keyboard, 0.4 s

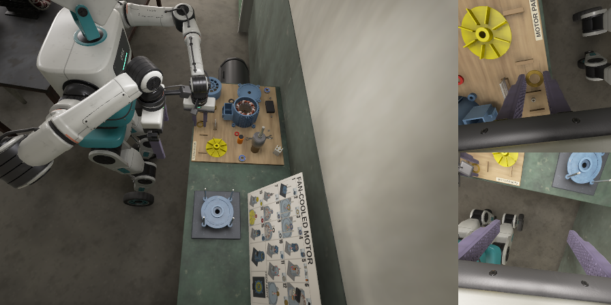R -148 661 396, 0 100 0, 5 0 -100, 128. L -48 944 646, 0 100 0, -100 0 4, 33. Base. Camera 1019, 8 88 46, 100 -9 0

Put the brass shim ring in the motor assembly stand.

R> a1 L> s1 x5 B 0 0 -7.5
